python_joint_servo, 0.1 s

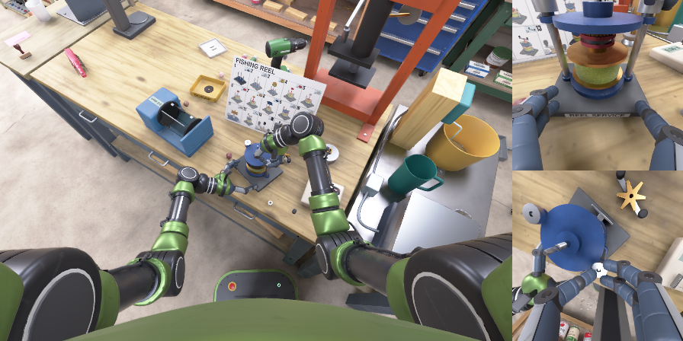R joints -9 10 97 46 -91 111, 521 -54 1043, 1 14 -99, -8 -99 -14, 5, tips 0 -10 142, 12 16 146, -12 10 145. L joints 1 5 66 66 -88 -6, 527 32 934, 56 -70 -45, -80 -60 -7, 109, tips 0 63 145, 12 -63 147, -12 -63 146. Torso joints 816. Base. Camera 93 -2 1802, 46 -1 -89, -2 -100 0
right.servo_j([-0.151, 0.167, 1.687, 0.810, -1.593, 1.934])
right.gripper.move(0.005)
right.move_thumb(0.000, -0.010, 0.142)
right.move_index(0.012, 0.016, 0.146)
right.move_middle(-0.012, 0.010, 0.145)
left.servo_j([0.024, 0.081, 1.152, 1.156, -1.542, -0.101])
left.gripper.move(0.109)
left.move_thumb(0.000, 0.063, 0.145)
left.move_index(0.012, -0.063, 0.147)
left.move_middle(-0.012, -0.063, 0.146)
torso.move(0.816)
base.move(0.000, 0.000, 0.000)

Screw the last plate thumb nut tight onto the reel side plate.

right.servo_j([-0.184, 0.093, 1.778, 0.679, -1.369, 2.203])
right.gripper.move(0.000)
right.move_thumb(0.000, 0.013, 0.129)
right.move_index(0.012, -0.008, 0.134)
right.move_middle(-0.012, -0.010, 0.135)
left.servo_j([0.020, 0.083, 1.132, 1.136, -1.526, -0.105])
left.move_thumb(0.000, 0.064, 0.145)
left.move_index(0.012, -0.063, 0.146)
torso.move(0.815)
